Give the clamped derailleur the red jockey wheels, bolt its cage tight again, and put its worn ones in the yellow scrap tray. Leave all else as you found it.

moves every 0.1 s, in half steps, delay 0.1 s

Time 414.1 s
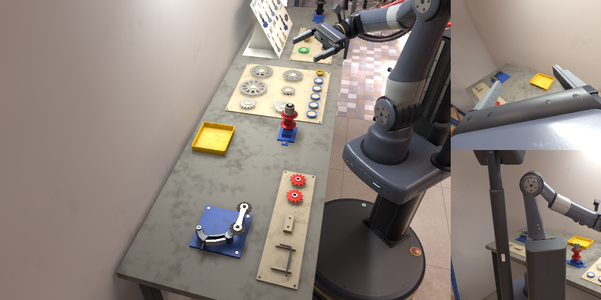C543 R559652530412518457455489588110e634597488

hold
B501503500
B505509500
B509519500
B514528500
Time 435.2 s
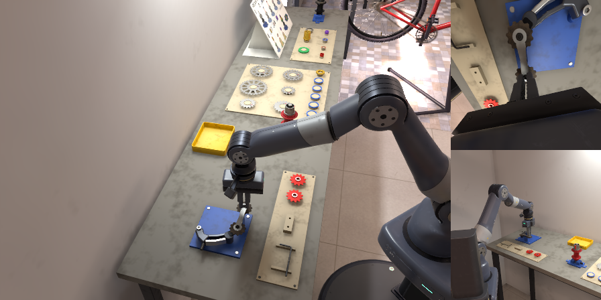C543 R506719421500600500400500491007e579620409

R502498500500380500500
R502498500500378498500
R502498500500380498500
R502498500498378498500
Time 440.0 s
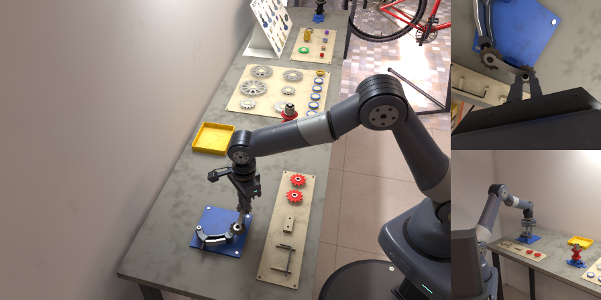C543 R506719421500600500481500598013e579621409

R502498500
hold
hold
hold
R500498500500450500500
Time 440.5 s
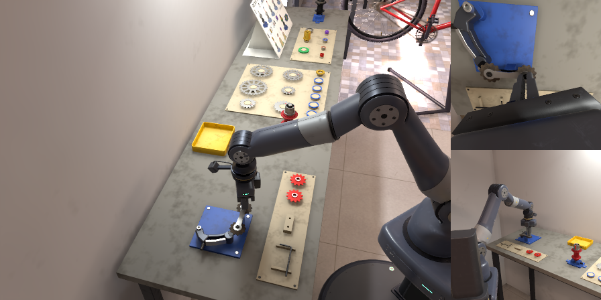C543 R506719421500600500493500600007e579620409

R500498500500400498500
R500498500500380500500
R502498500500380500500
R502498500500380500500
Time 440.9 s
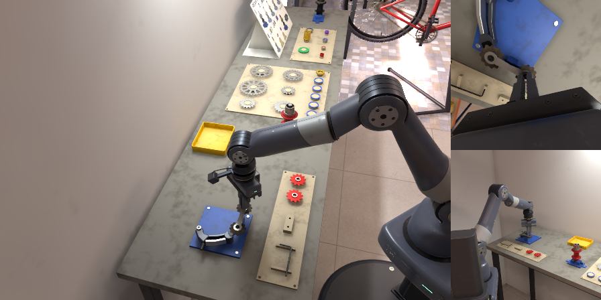C543 R506719421500600500423500564007e579620409

R502498500498380500500
R502498500498380498500
R502498500500380498500
R502498500500380500500
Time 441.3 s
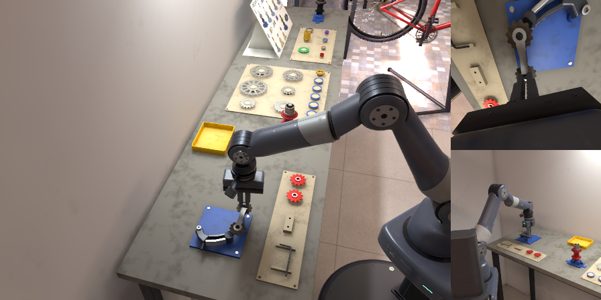C543 R506718421500600500400500491007e579620409

R502498500498380500500
R502498500498380498500
R502498500500380498500
R502498500500380500500
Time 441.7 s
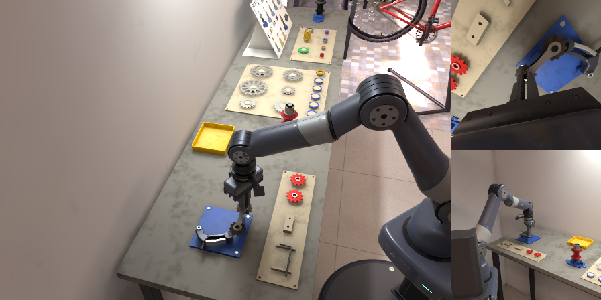C543 R506718421500600500453500412007e579620409

R502498500500378500500
R502498500500380498500
R502498500500380498500
R502498500500378500500
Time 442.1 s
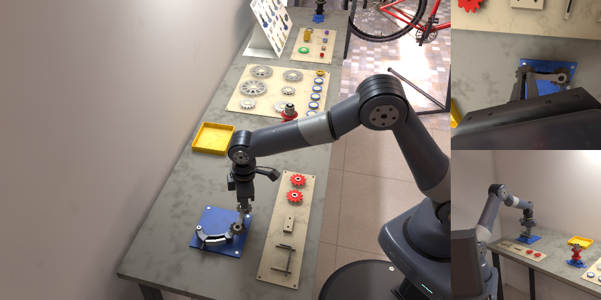C543 R506718421500600500540500408007e579620409

R502498500498378500500
R502498500500378498500
R502498502500380498500
R502498502500382500500
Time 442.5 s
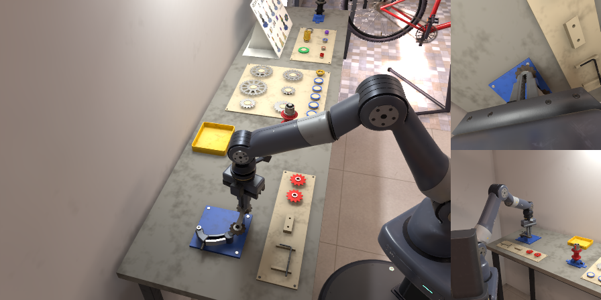C543 R506718421500600500597500474007e579621409

R502498502498378500500
R502498500500380500500
R502498500500378500500
R502498500500380500500
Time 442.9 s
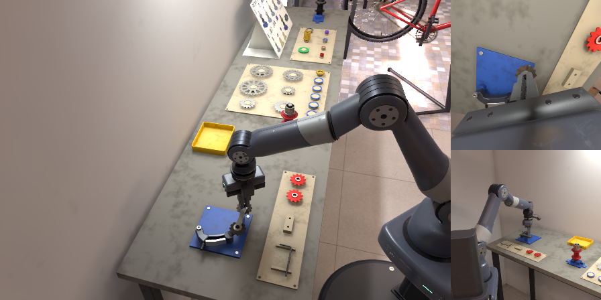C543 R506718421500600500586500551006e579620409

R502498500498390498510
R502498500500430498500
R502500500500474500500
hold
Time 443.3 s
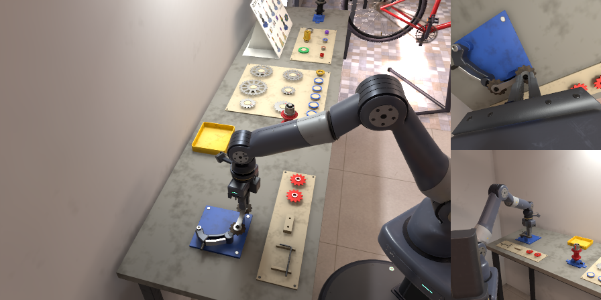C543 R506718421500600500539500592016e579620409

R502498500500508500500
R502498500500550500500
R502498500500596502500
R502500500502618502500
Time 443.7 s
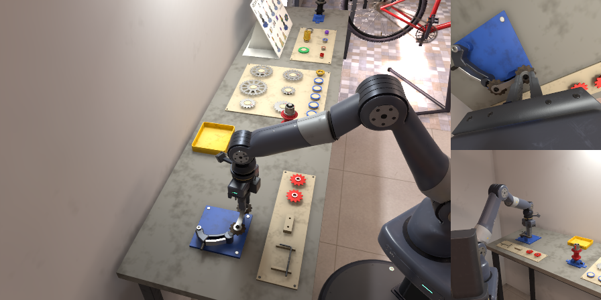C543 R506718421500600500559500580016e579620409

R502498500502620500500
R500498500500620500500
R500500500500620502500
R502500500500620502500
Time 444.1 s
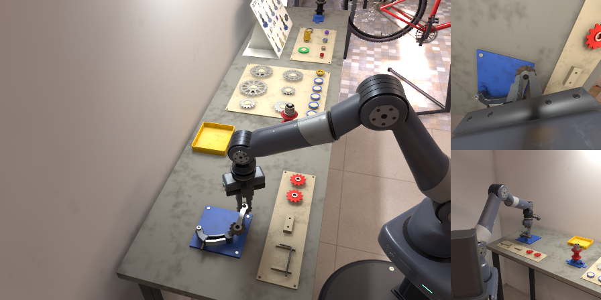C543 R506718421500600500600500492016e579620409

R502498498500620500500
R502498500500618500500
R502500500502620500500
R502498500502620500500
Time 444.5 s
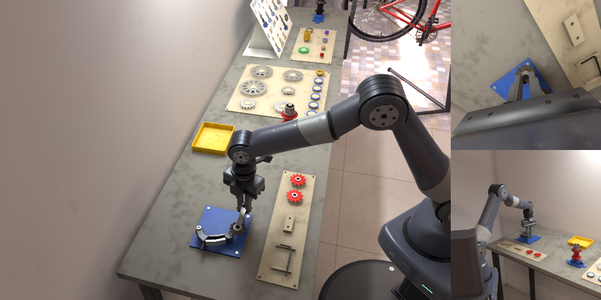C543 R506718421500600500566500424016e579620409

R502498498500620500500
R502498500500622502500
R502500502502620502500
R500498500502620500500
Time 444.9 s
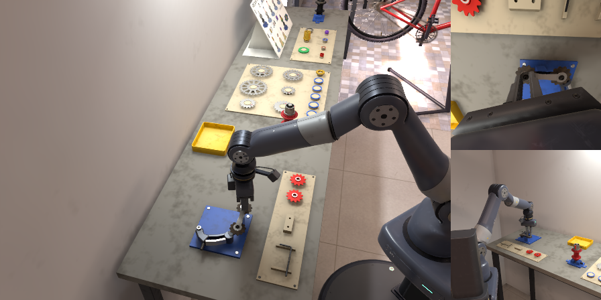C543 R506718421500600500471500404016e579620409

R500498498500622500500
R502498500500622502500
R502500500502620502500
R502500500502620502500
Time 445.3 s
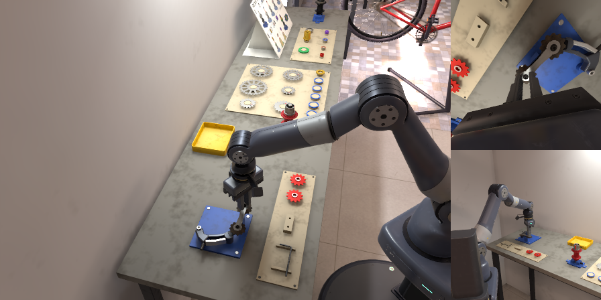C543 R506718421500600500407500463016e579620409

R502498500500620502500
R502498500500620502500
R502498500500620500500
R502500500500620500500
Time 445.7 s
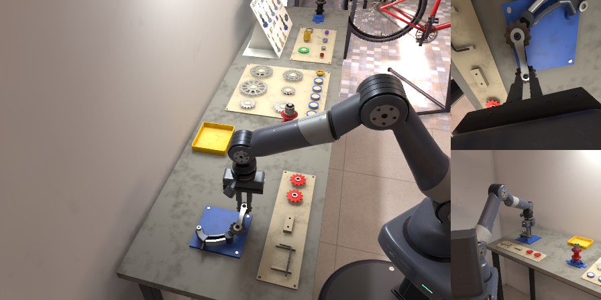C543 R506718421500600500408500539016e579620409

R502500500502622500500
R500498500502620502500
R500498500502612502484
R502498500500570500500
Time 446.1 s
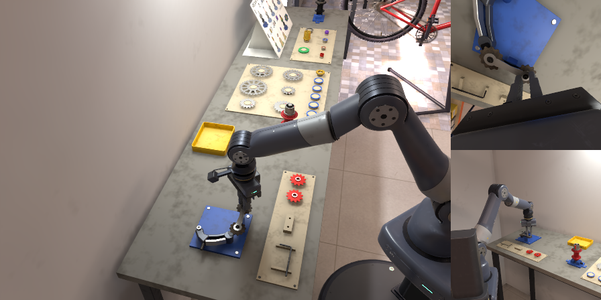C543 R506718421500600500472500596016e579620409

R502500500500528500500
hold
hold
hold
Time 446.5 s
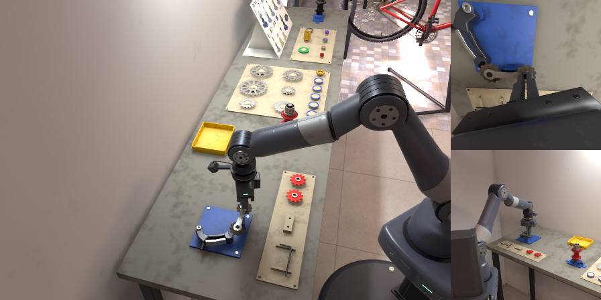C543 R506718421500600500494500600007e579620409

R502498500500450500500
R502498500500400500500
R502498500498382500500
R502498500498380498500
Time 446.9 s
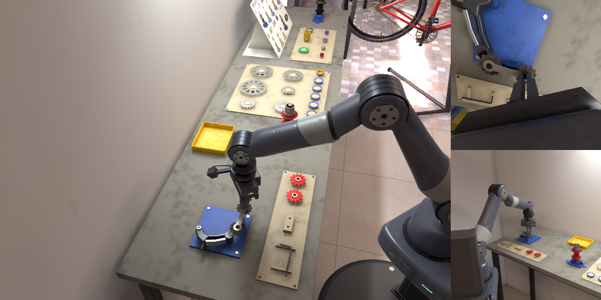C543 R506718421500600500439500579007e579620409

R502498500500380498500
R502498500500378500500
R502498500498378500500
R502498500498380498500
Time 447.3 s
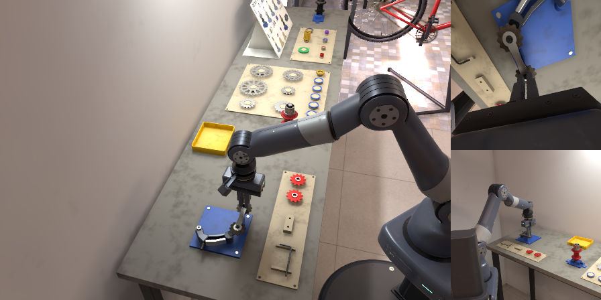C543 R506718421500600500401500514007e579620409

R502498500500380498500
R502498500500378500500
R502498500500378500500
R502498500500378498500
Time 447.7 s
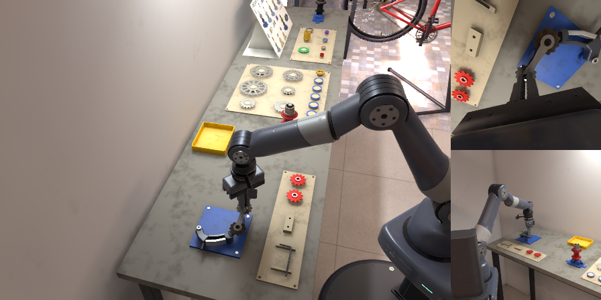C543 R506718421500600500427500431007e579620409

R502498500500380498500
R502498500498380498500
R502498500498380498500
R502498500500380500500
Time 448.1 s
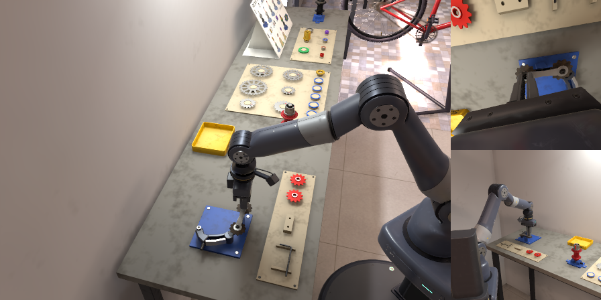C543 R506718421500600500520500402007e579620409

R502498500500380500500
R502498500500380500500
R502498500500380498500
R502498500500380498500
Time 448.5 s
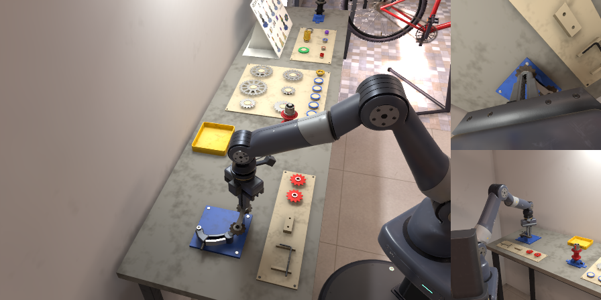C543 R506718421500600500583500444007e579620409

R502498500498380500500
R502496500498378500500
R502496500500380500500
R502498500500378500500
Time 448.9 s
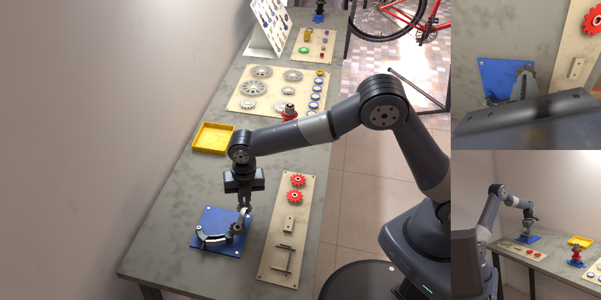C543 R506718421500600500592500540007e580620409

R502498500500380500500
R502498500500388498500
R502498500500430498500
hold
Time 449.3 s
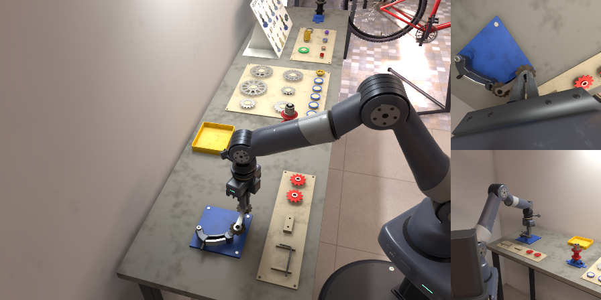C543 R506718421500600501542499591007e579620409

hold
hold
R500494500
R502488500500502500500
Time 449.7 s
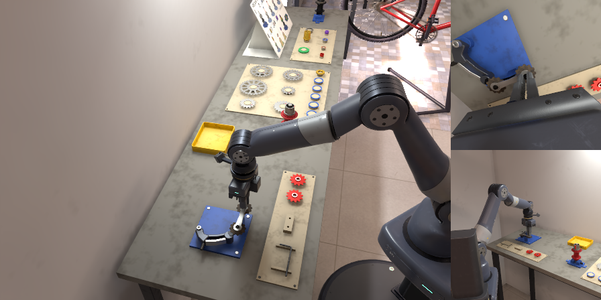C543 R506717421500600500539499592007e580620409

R511482495500514502500
R523480491500530502500
R545486484500558500500
R560498476500582500500
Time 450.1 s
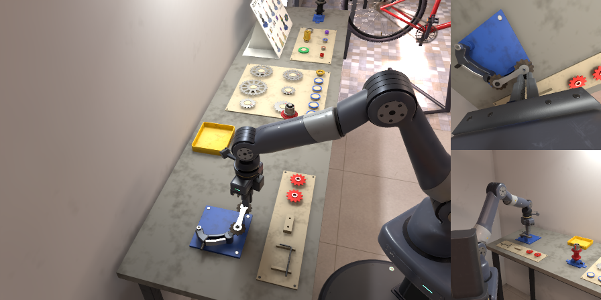C543 R511714419500600500559500580007e584616407

R569504471500594500500
R571504471500598500500
R570504473500598500500
R568508473500594500500
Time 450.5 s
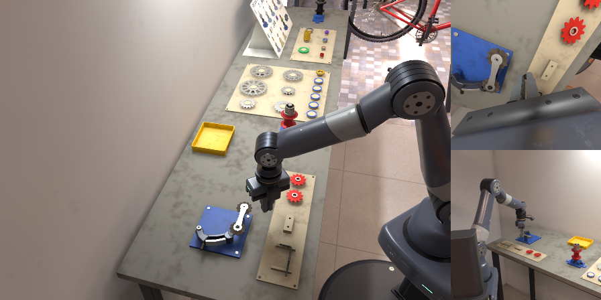C543 R526715413500600500598500522007e594609404

R560518476500578500500
R549528480500558500500
R534530487500536500500
R523526491500522500500
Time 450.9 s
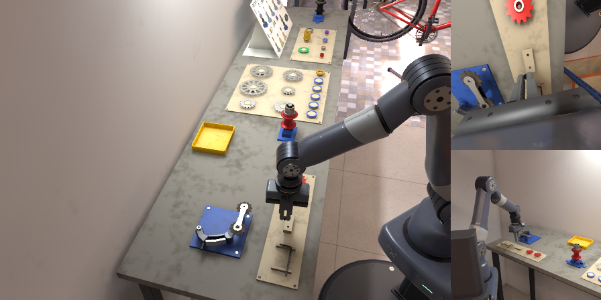C543 R537721408500600500597500475007e599607403

hold
R504504501
hold
hold
hold
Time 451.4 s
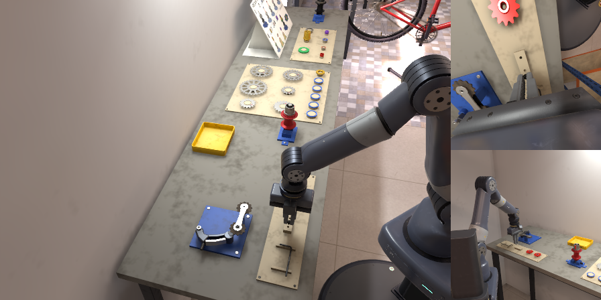C543 R538723408500600500596500472007e599607403

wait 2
R500502500
R500506502
R501508504
R503510506
R501510504
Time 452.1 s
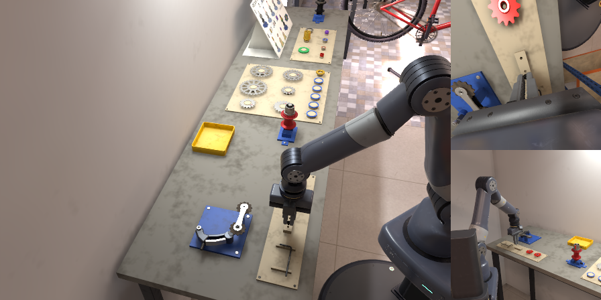C543 R538724409500600500596500472007e598607403

R500510502
R500508500
R502508500
R502510500
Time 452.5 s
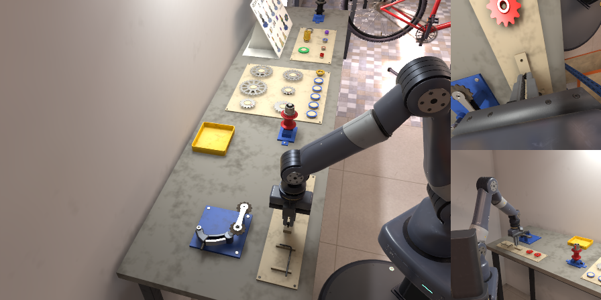C543 R538726409500600500596500472007e596608403

R502510500
R500510500
R500510500
R500508500
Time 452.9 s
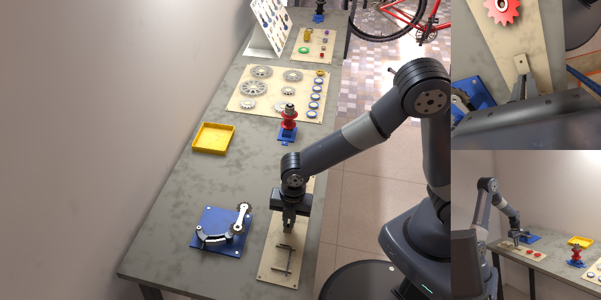C543 R538729409500600500596500472007e595609403

R502508500
R502500500
hold
hold
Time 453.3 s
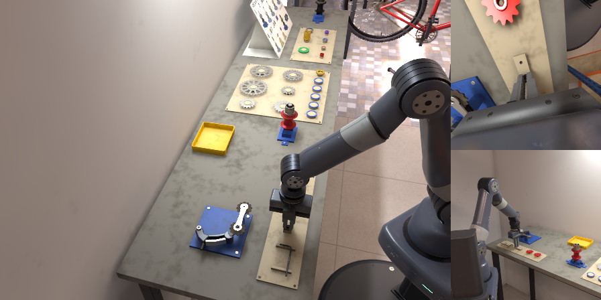C543 R538729409500600500596500472007e595609403

hold
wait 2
R500500500500500500510
R500500500500500500509
hold
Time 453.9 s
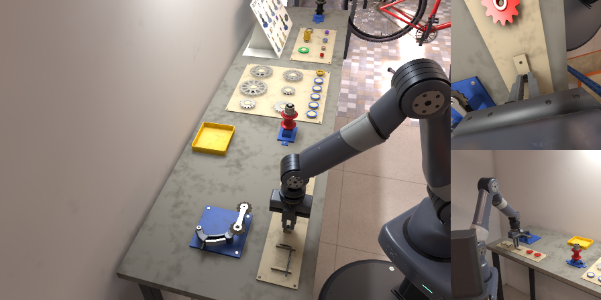C543 R538730409500600500596500472016e594609403

R500482500500510500500
R500458500500524500500
R496446499500550500500
R486450498500576500500
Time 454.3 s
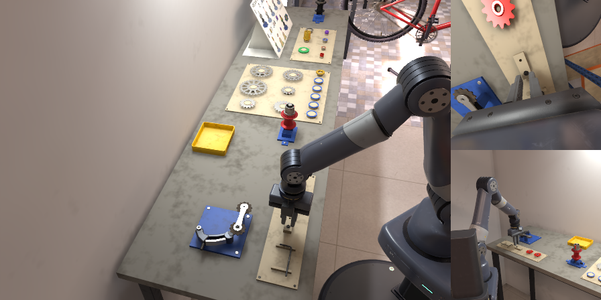C543 R537721409500600500585500447016e599607403

R476464497500596500500
R471480494500606500500
R469490494500610500500
R468492496502610500500
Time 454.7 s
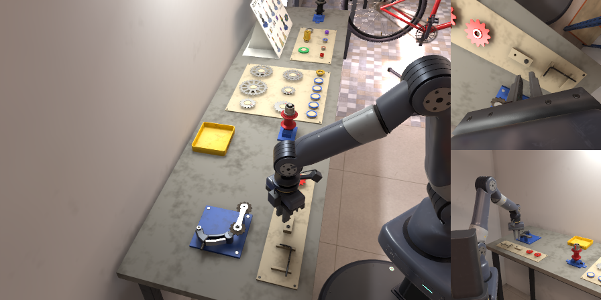C543 R530717408500600500522500403016e598607402

R466492495502610502500
R467492493500610502500
R467494493500610502500
R466494495500610500500
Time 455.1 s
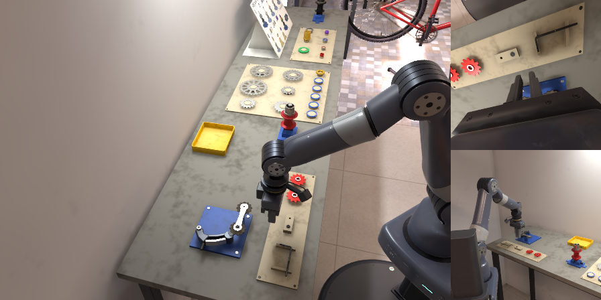C543 R524715407500600500453500412016e593610402

R464496495500612500500
R463498493502612502500
R465500493502610502500
R463500493500612502500
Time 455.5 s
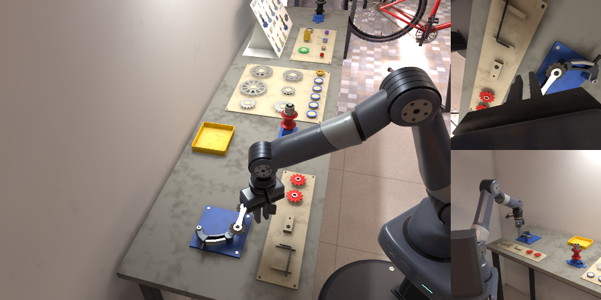C543 R515715405500600500401500485016e588613402

R462500495500610500500
R463500493500612500500
R463500493502610502500
R465498493502610502500
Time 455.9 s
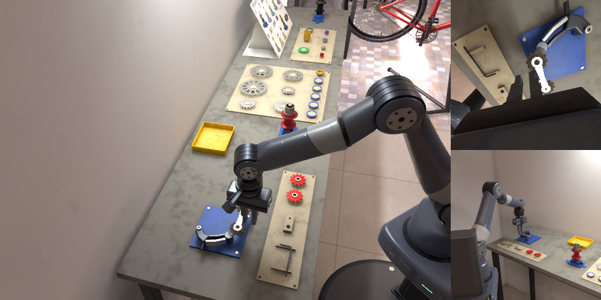C543 R507715404500600500416500554016e582618401

R468500496502600502500
R472502496500588502500
R480510497500570502500
R492522499500550500500
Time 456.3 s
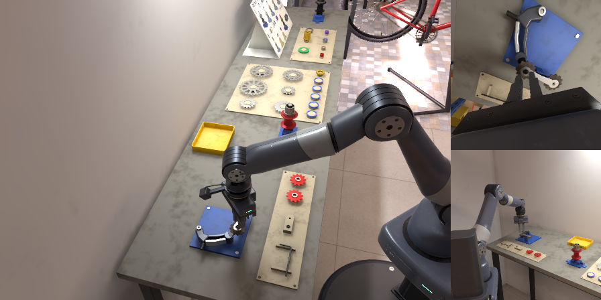C543 R501716403500600500467500594016e577622401

R500522500500530500500
hold
hold
R502498500
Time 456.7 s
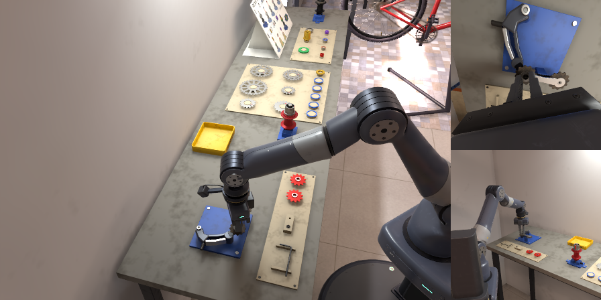C543 R501719403500600500479500598016e576623401

hold
R502498500500500500484
hold
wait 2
R500500500500492500500
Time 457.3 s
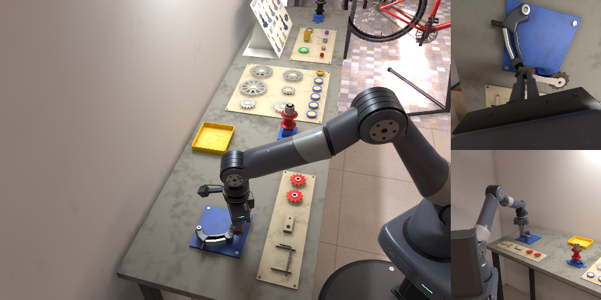C543 R501719402500600500479500598007e576623401

R500500500500450500500
R500500500500406500500
R502500500500386500500
R502500500500380500500
